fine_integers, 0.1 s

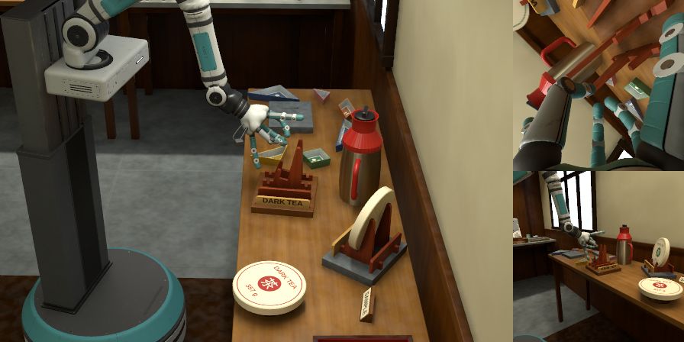R 671 69 988, 80 12 -58, -15 99 0, 22, tips 0 -21 145, 111 -36 130, 11 15 145, -11 14 145, -112 -37 130. Base. Camera 1209 -1984 2203, -25 81 -53, 96 29 0
67061,6910,98829,-1702,21850,844,2240,0,-2101,14524,11148,-3639,13004,1068,1506,14498,-1095,1444,14497,-11221,-3663,12969,0,0,0

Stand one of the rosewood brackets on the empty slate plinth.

67076,6920,98835,-1704,21845,848,2622,0,-2193,14694,11304,-3648,12873,1269,1799,14694,-1283,1743,14693,-11243,-3660,12848,0,0,0
